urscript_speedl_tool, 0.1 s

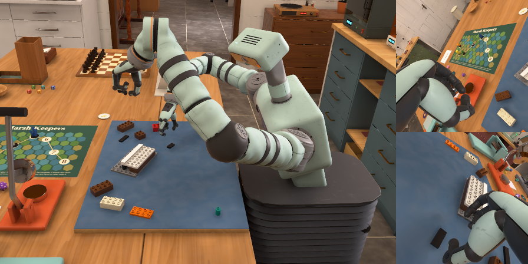R -85 700 1209, 10 99 -7, -57 0 -82, 27, tips 13 12 91, 13 67 92, 6 37 63. L -170 406 890, 0 100 0, 91 0 -41, 0, tips 15 -30 90, 15 -48 92, 5 -37 62. Base. Camera 775, 2 50 87, 100 -3 0

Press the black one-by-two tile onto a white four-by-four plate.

speedl(in_tool([-0.005, -0.004, 0.087, -0.02, 0.03, -0.05]), a=5) # right
rq_move(169) # right
set_thumb([0.000, 0.000, 0.000]) # right
set_index([0.000, 0.000, 0.000]) # right
set_middle([0.000, 0.000, 0.000]) # right
speedl(in_tool([0.000, 0.000, 0.000, 0.00, 0.00, 0.00]), a=5) # left
rq_move(255) # left
set_thumb([0.000, 0.000, 0.000]) # left
set_index([0.000, 0.000, 0.000]) # left
set_middle([0.000, 0.000, 0.000]) # left
set_base([0.000, 0.000, 0.00])
